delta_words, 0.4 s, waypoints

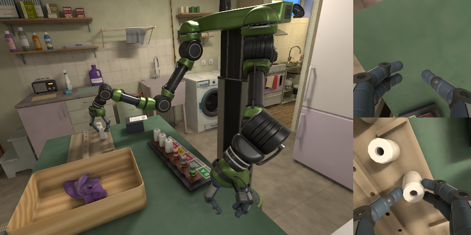R -484 450 993, 0 100 0, 100 0 7, 28, tips 0 -23 144, 12 23 146, -12 23 146. L 105 416 356, 0 100 0, -100 0 2, 30, tips 0 24 145, 12 -23 147, -12 -23 147. Base. Camera 529, -3 38 93, 100 7 0

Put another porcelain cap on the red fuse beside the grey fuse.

R right 84 up 27 near 55 ccw 8 close 15t500510497i500491498m500490497 L right 0t500500501i500500500m500500500 B500500500
